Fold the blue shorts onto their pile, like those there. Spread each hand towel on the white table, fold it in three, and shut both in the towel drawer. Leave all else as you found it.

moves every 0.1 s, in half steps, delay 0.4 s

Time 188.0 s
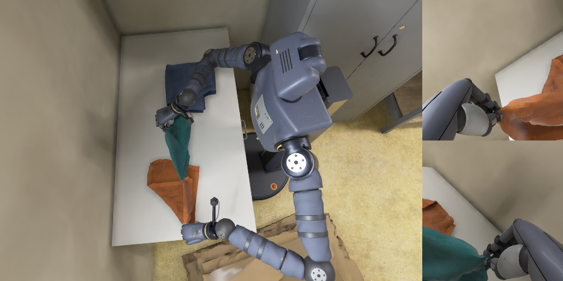C571 R440768359480597487409477467000t514538624i522550626m503548625r487547622l472549609e497750446 L473766243476597501596524517000t523456623i523444627m506458621r488453622l472451609e579705214

hold
hold
hold
hold
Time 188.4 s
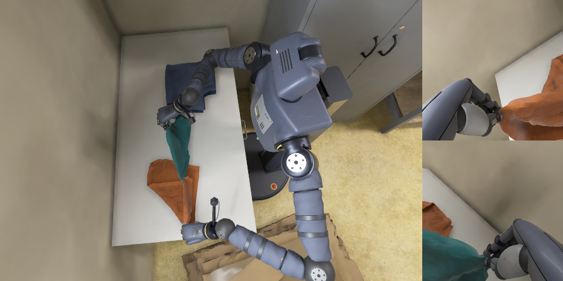C571 R441766359479597488408476469000t514538624i522550626m503548625r487547622l472549609e498750446 L473766243476597501596524517000t523456623i523444627m506458621r488453622l472451609e579705214

R500496500e497490503 L500494500
R500486500e497480503 L500484500e500482500
R500474500e499472502 L500474500e500470500
R502464501e500464500 L500464500e500462500
R502454501e498460499 L502456501e502458501
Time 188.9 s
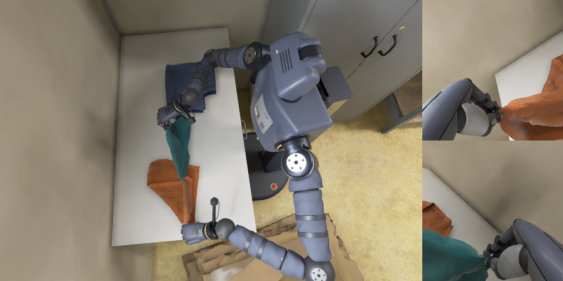C571 R441766359479597488408476469000t514538624i522550626m503548625r487547622l472549609e498750446 L473766243476597501596524517000t523456623i523444627m506458621r488453622l472451609e579705214

R500446500e494456498 L500446500e504456500
R500452500e496458499 L500450500e502456501
R500458500e500460500 L500458500e502458501
R500460500e502460501 L500460500e500460500
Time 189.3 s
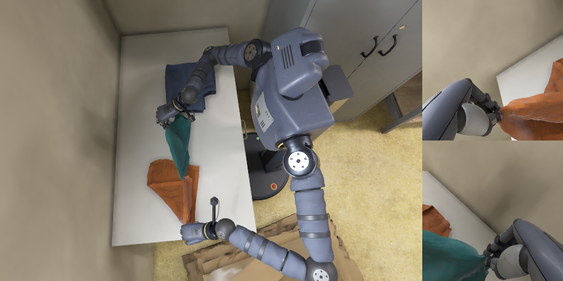C571 R441761359479597488408476469000t514538624i522550626m503548625r487547622l472549609e497745447 L473761243476597501596524517000t523456623i523444627m506458621r488453622l472451609e579699214

R500458500e500458500 L500458500e500458500
R502462501e502460501 L500460500e500458500
R502460501e502460501 L500460500e500460500
R500458500e500458500 L502458501e502458501
